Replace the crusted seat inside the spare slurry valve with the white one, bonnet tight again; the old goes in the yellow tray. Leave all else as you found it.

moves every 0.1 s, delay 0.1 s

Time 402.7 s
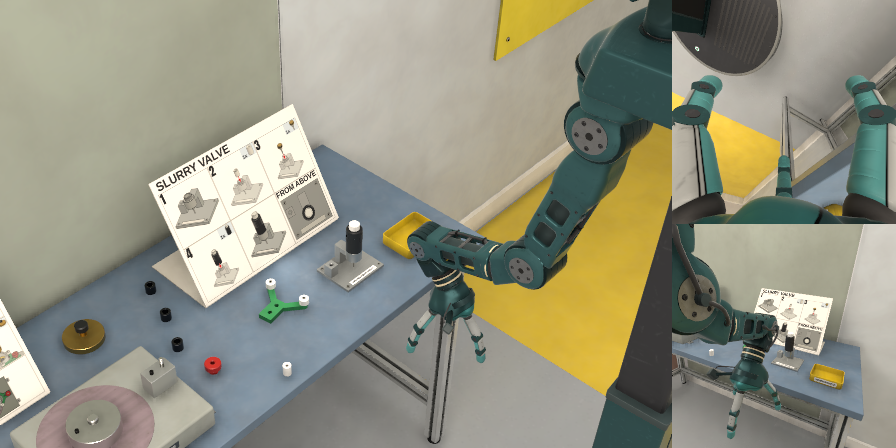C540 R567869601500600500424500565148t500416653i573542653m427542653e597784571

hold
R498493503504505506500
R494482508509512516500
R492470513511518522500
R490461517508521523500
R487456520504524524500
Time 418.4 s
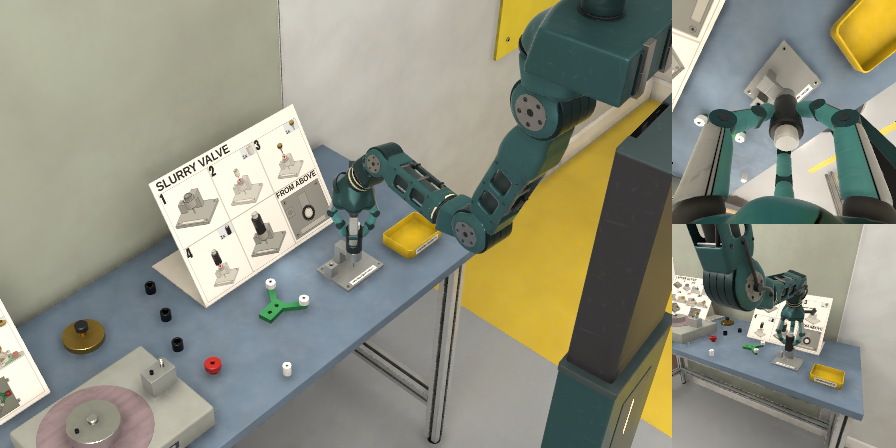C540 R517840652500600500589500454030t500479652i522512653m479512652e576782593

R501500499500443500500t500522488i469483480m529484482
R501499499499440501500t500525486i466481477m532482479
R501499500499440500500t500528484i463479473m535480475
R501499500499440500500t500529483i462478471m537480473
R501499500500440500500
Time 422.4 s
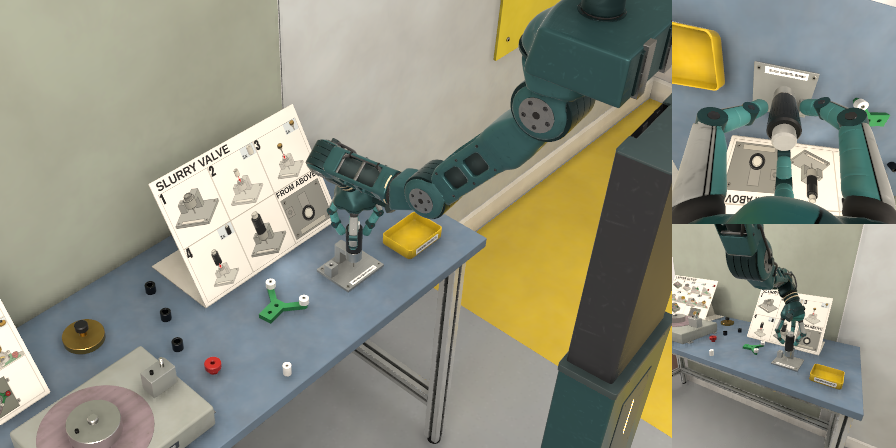C540 R517840651499600501407499464044t500470652i526515652m473515653e553770604

R500499501499560500500
R500500500499559500500
R500500500499559500500
R501499500499560500500
R501499500499561501500
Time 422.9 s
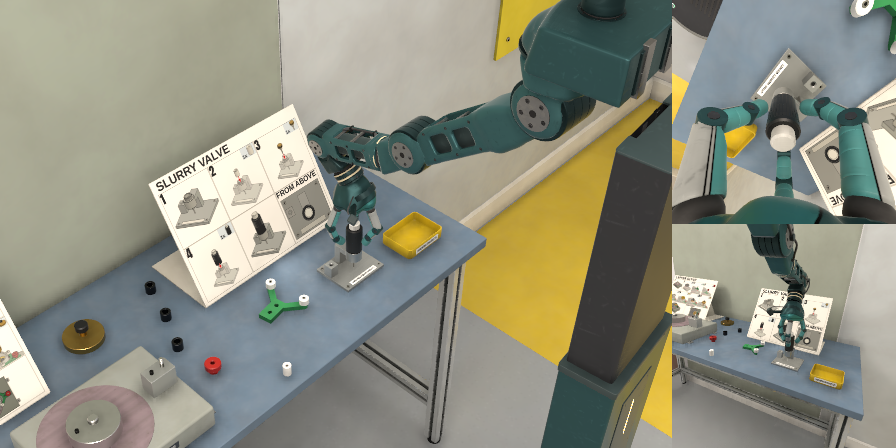C540 R517840651500600501423500564044t500470652i526515652m473515653e546756618

R500500500499560501500
R500501500500560501500
R500500500500560501500
R500501500500560501500
R500500500500560501500
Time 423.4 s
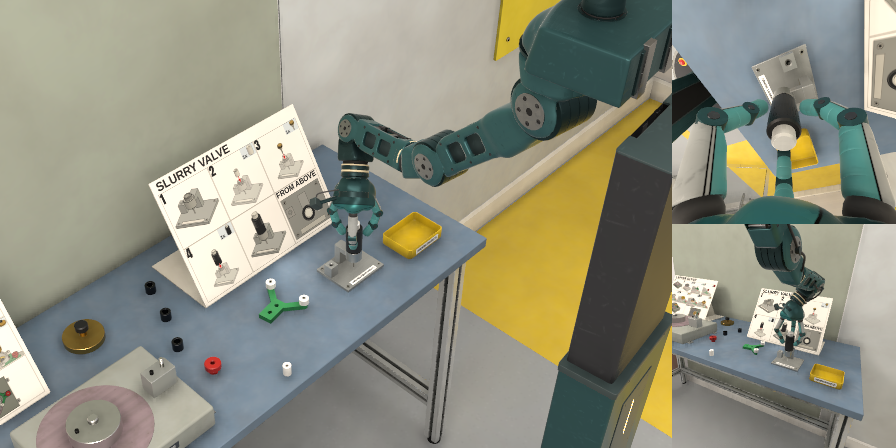C540 R517840651501600500518500598044t500470652i526515652m473515653e557764619

R500501500500560501500
R500501499500560501500
R500500500501560501500
R500500500501560500500
R500500500501559500500
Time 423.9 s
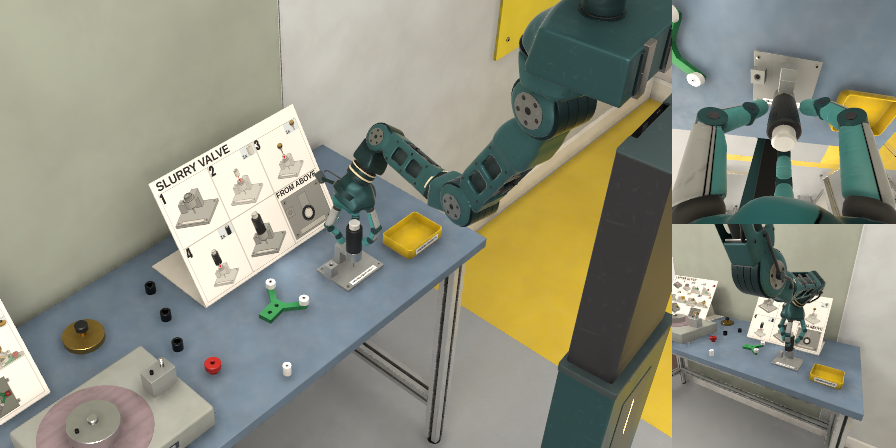C540 R517840652500600500595500532044t500470652i526515652m473515653e571777605

R500501500501560500500
R499500500501554501500t500504500i496498500m505497500
R499500500501544501500
R499500501501529500500t500504500i496498500
R499500500501514500500t500504500i496498500m505497499
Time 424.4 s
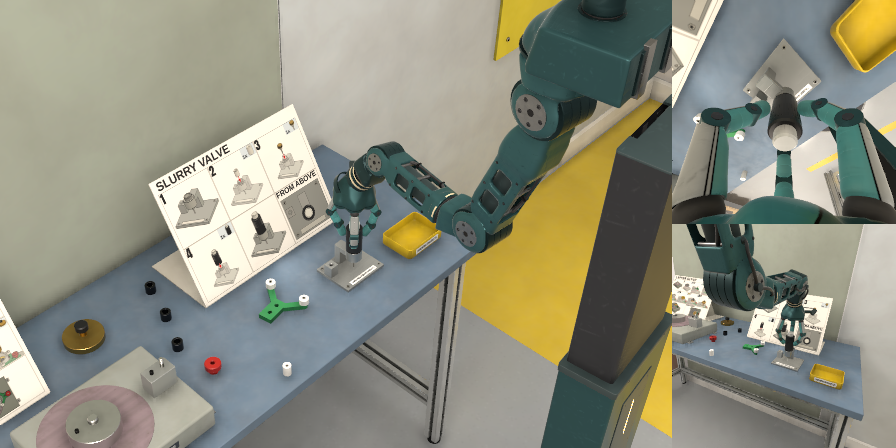C540 R517840651499600499584500445037t500473652i523514652m477513653e576782593

Rt500504500i501500500m501499499
R500500500t500504501m501499500
Rt500505498i491495497m508495497
R500500500500493499500t500515492i476486488m523487488
R500500500500481499500t500521488i471483483m530483481
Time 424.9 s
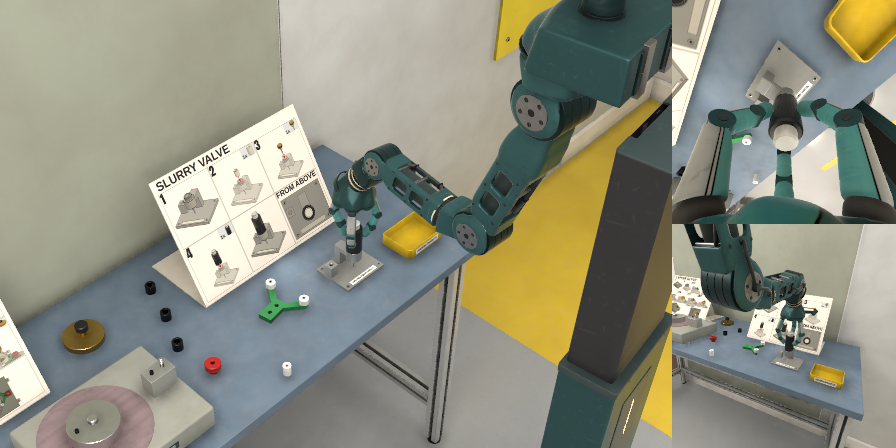C540 R517840652499600500580501440032t500477652i522513652m478512653e576783592

R499500500500465500500
R500500500500451500500i472484483m529483482
R500499500500443500500t500522489i470483481m531482480
R500499500500441500500t500525486i466481477m534481476
R500499500499440500500t500528484i464479473m537479472
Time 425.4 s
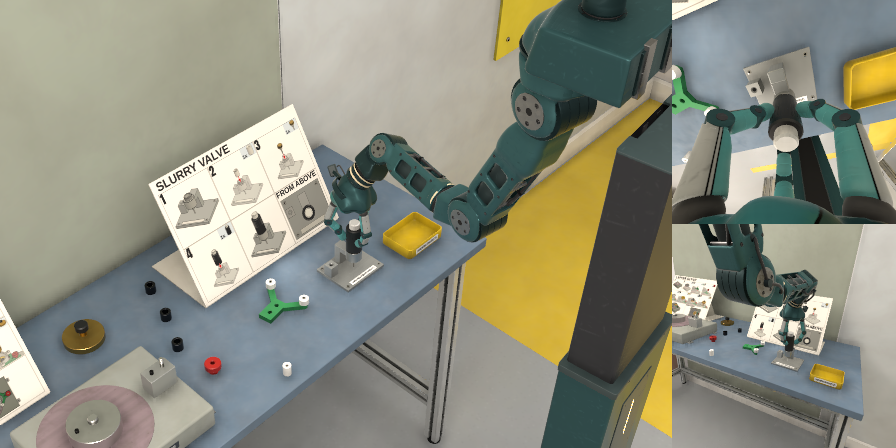C540 R517840651501600501599499510030t500478651i521512652m479512652e574780598

R500499500499440500500i463479473
R500499500499439500500
R500499500499440500500
R500499500500440500500
R500499501500440500500
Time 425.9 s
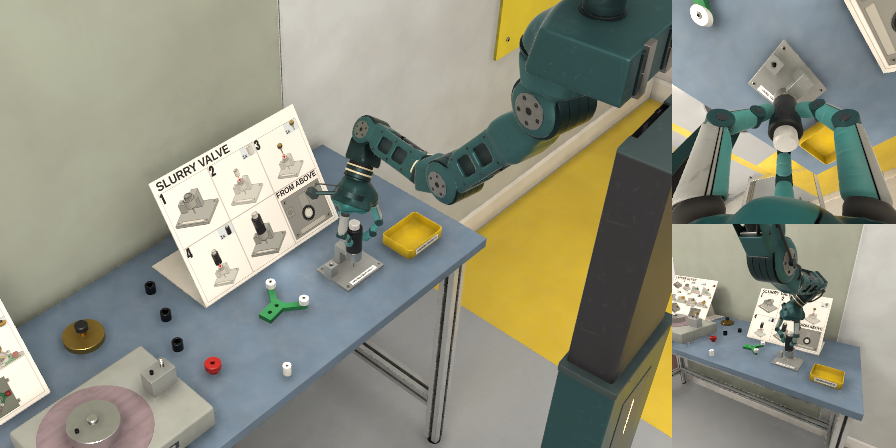C540 R517840651500600500540500592030t500478651i521512652m479512652e564770613

R500499501500440499500
R500499501500440499500
R500499501500439499500
R500499501501439499500
R500499501501440499500
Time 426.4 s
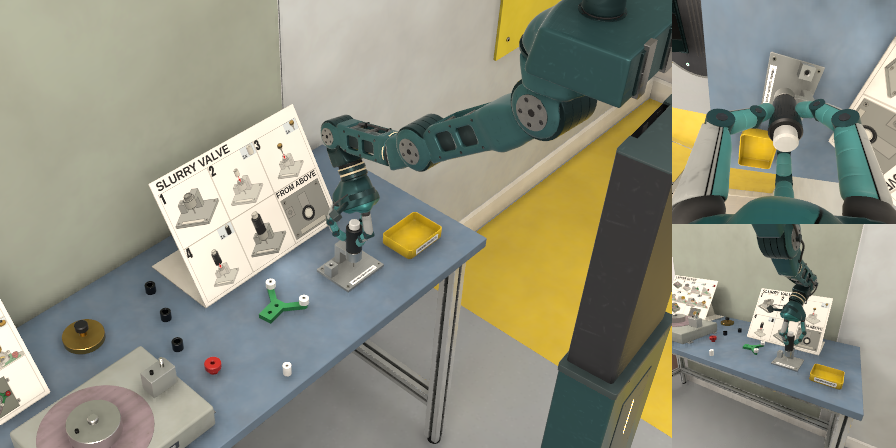C540 R518840651499600499440500580030t500478651i521512652m480512652e550756621

R499499501501440499500
R499499501501439499500
R499499501501439500500
R499499501502439500500
R499499501502440500500
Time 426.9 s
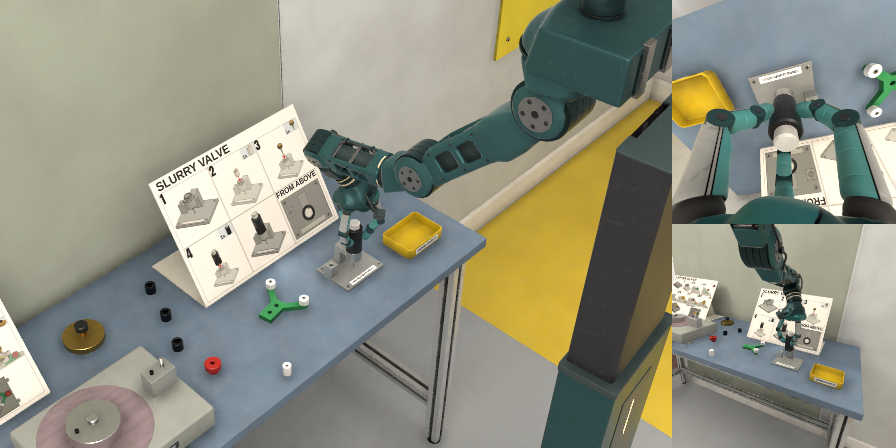C540 R518840652499600498401499487030t500478651i521512652m480512652e549764611

R498499501502440500500
R498499501501439500500
R498499500502439500500
R498499500502440501500
R499499500501440501500
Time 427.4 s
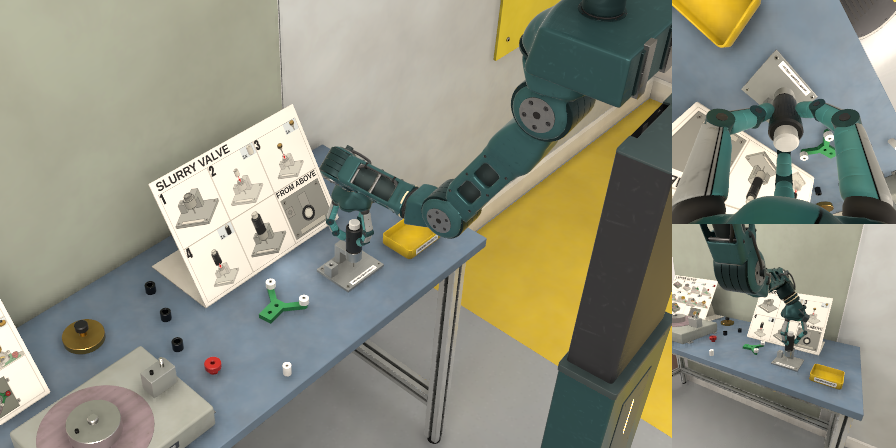C540 R517840652501600499463499407030t500478651i521512652m480512652e561777597

R499499500501439501500
R499499500501445501500t500515493i479489489m520488489
R499499500501456502500t500499500i499500500m501500500
R499499500501471502500i501500500m499500500
R499499500501486501500t500499500i501500500m499500500
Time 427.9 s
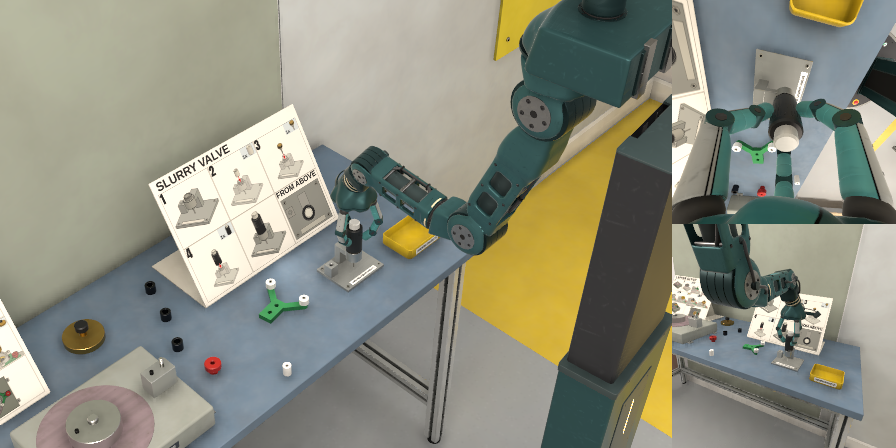C540 R517840652500600499551499414033t500477652i523513652m478512652e573782591

R500500500501504500500t500499500i501500500m499501500
R500501500500522500500t500498500i501501500m498501500
R501502499499539500500t500497499i502501499m498501499
R500503500500551500500
R500503500500558499500t500499500m498501500
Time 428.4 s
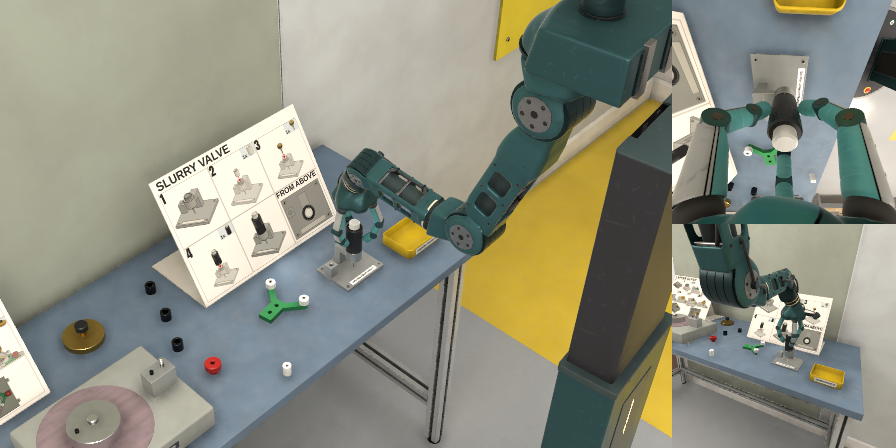C540 R517840651500600499523499403039t500473651i525514652m476514652e572782591

R499502501500561500500
R499502501501558500500t500501502i497498501m503498501
R500502501501549499500t500502501
R501501500500535499500t500503501m504498500
R501500500499518499500t500505500i495497500m505497500
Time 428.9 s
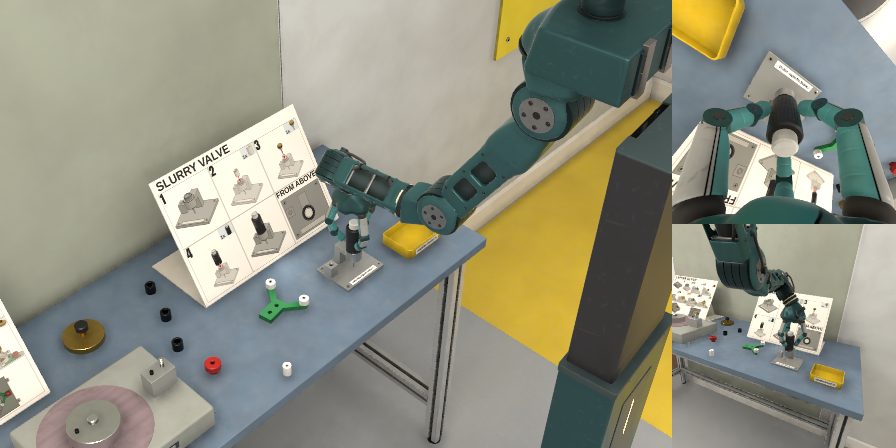C540 R517842652500600501433500425036t500474652i524514653m478513653e559775598

Rt500505500i499500500m505497500
Rt500510496i486492494m514492494
Rt500521489i472484483m528484482
R500500500500493500500t500522488i471483482m529484481
R499499500500479500500
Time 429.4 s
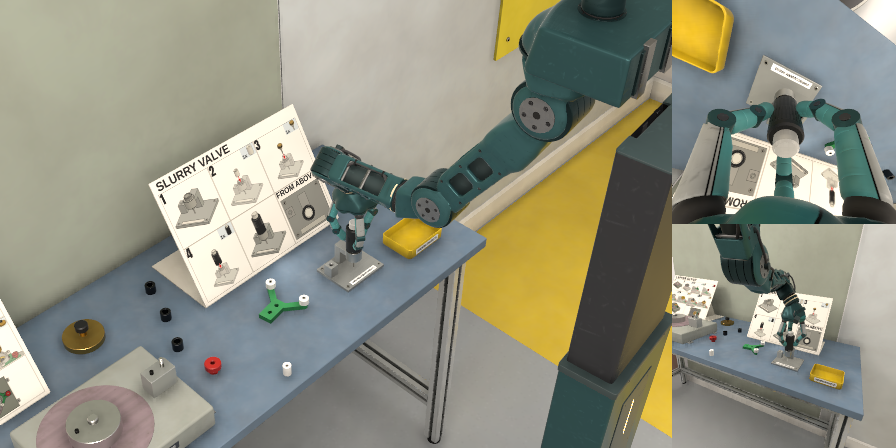C540 R517842652500600500427500432030t500478652i522513652m480512653e556773601

R499499500500462501500t500520489
R499499500500448501500
R499499500500441501500t500522488i469482480m530483480
R499498500501440500500t500525486i466481476m533481476
R499497500501444501500t500528483i463479472m536479471
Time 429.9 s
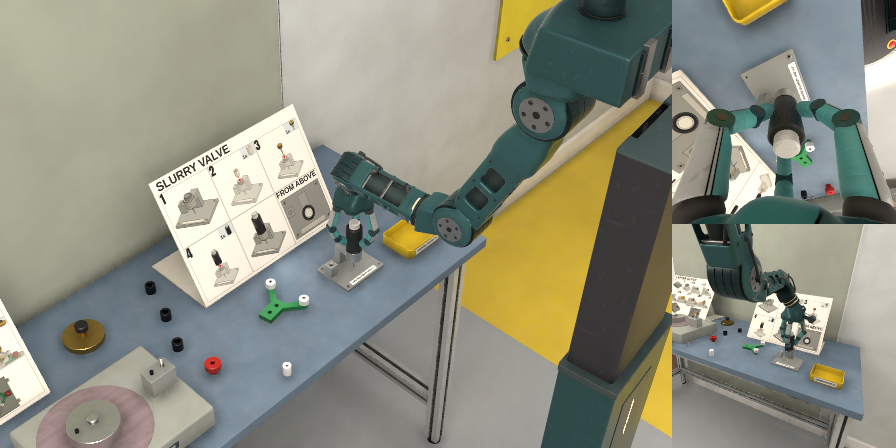C540 R517842652500600499497499400030t500478652i522513652m480511652e566780594

R499496500501451501500i463479472
R499494501501463501500t500528484m536480472
R500496501501481501500m536480472
R501500500500494500500
hold
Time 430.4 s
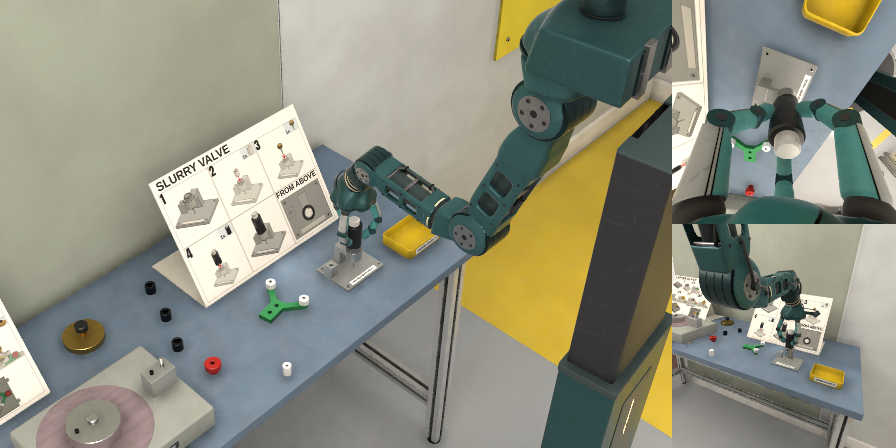C540 R517840652499600500557500418030t500479651i522513652m480511652e574782591

hold
R501491499
R501480499
R500470499
R499466497i462479472m537480471
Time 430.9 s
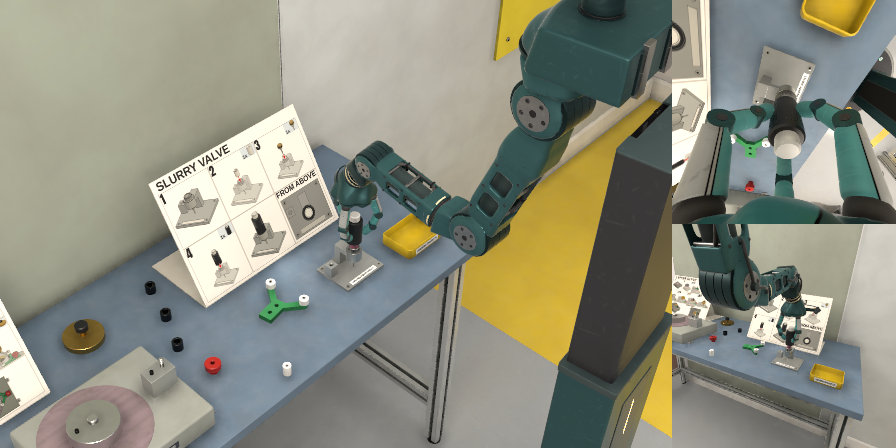C540 R517835652500600500557500418030t500479651i522513652m480511652e574783591

R498473488500502500500i462479472m537480471
R497485476500504500500i462479472m537480471
R495496462499506499500i462479472m537480471
R493502453499508499500i462479472m537480471
R493509450500508500500i462479472m537481471
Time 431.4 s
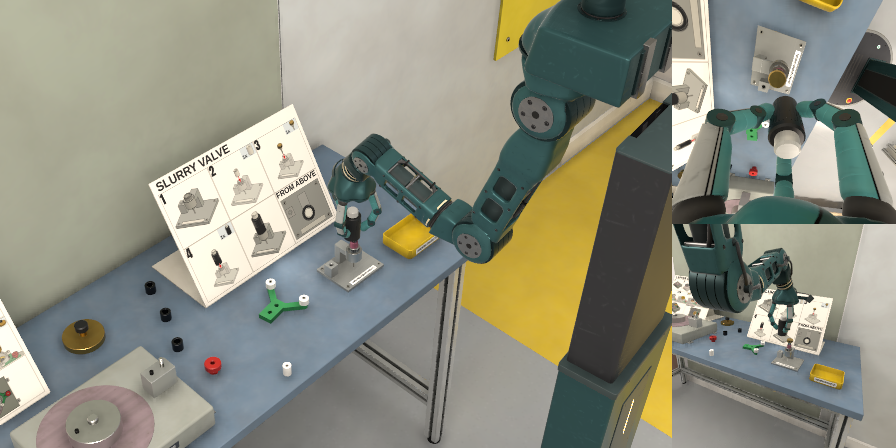C540 R515826640500600500552500414030t500479651i522513652m480511652e575784587

R494516452500508500500i462479472m537481471
R495530463500506500500i462479472m537481471
R496543475499504500500t500527485i462479472m537481472
R498551488i462480472m537481472
R499551496i462480472m537481472
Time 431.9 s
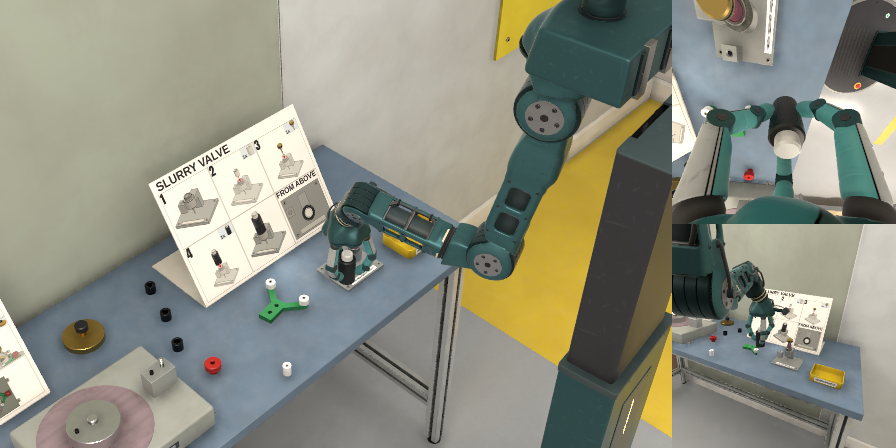C540 R512840621500600500542500409030t500479651i522513652m480511652e580785578

R500544500i462480472m537481472
R500533500i462480472m537481472
R500522500i462480472m537481472
R500514500i462480472m537481472
R500508500i462480472m537481472
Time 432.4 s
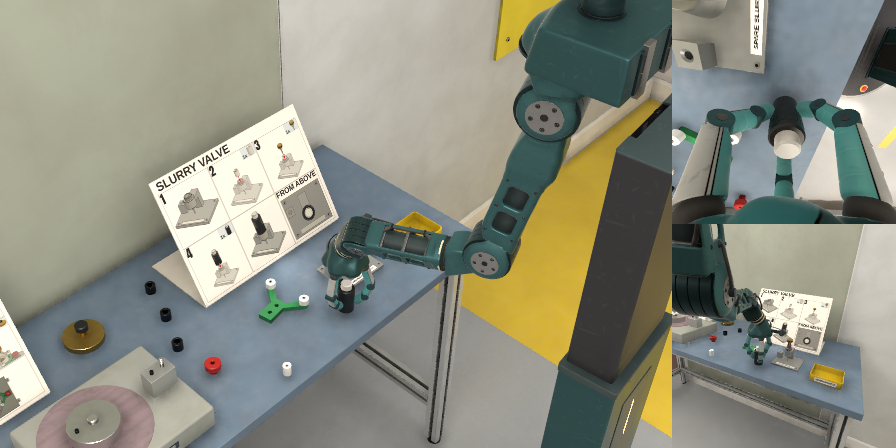C540 R512859621500600500542500409030t500479651i522513652m480511652e579785579

Ri462480472m537481472
R500501501i462480472m537481472
Ri462480472m538481471
Ri462480472m538481471
Ri462480472m538481471
Rt500521489i469484481m530485480
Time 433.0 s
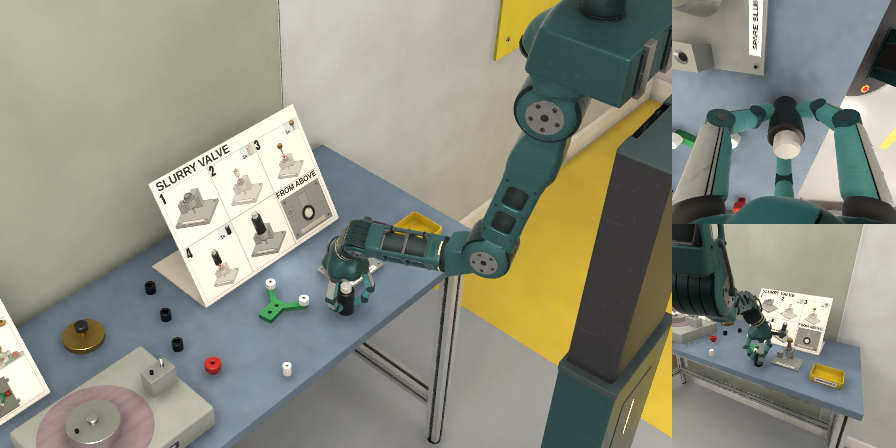C540 R512860621500600500542500409030t500478651i522513652m480511652e578785579

Rt500507497i489494495m511495495
Rt500499500i500500501m500500501
Rt500499500i501500500m499500500
Rt500499500i501501500m499500500
Rt500498499i501501499m499501499
Rt500495500i504502500m495503500
Rt500491501i507504500m492505500
Rt500493501i504503500m494504500
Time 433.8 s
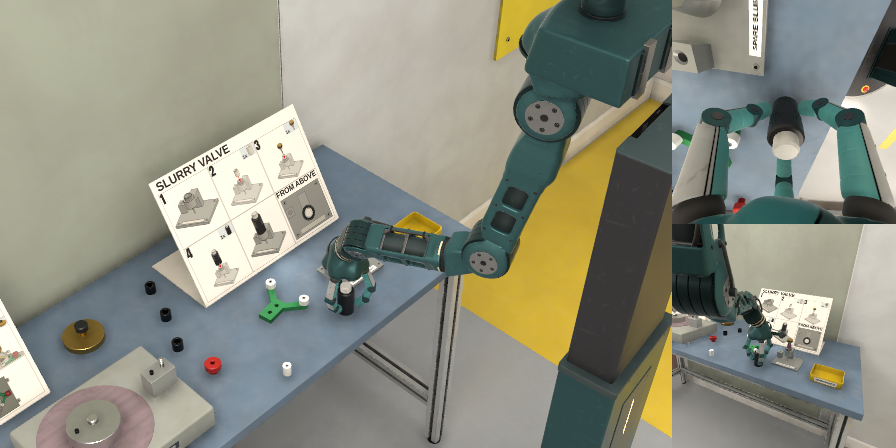C540 R512860621500600500542500409038t500474651i525514652m477514652e578785579

Rm497502500
R500498500
R500486500
R500471500
R500456500
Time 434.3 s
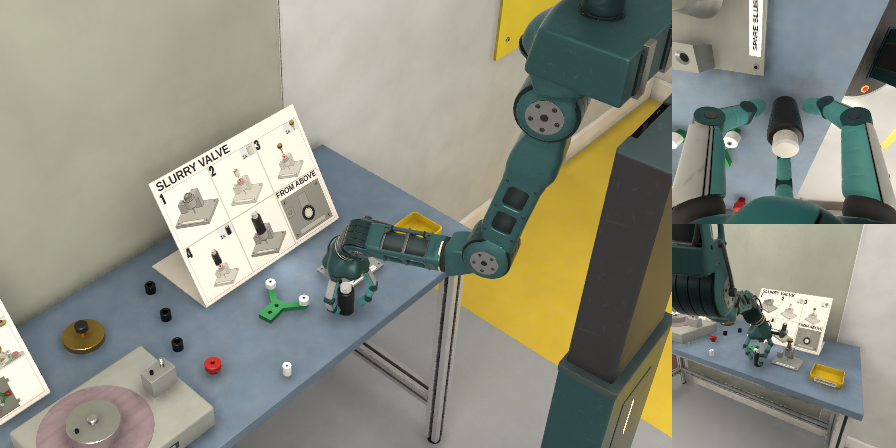C540 R512859621500600500542500409050t500467652i529517652m471517653e579785579

R500448501500501500500
R502448509500504499500
R503454521500507499500t500502500i498499500m503499500
R505470537499512499500t500504500i496498500m504497500
R507485549499517500500t500504500
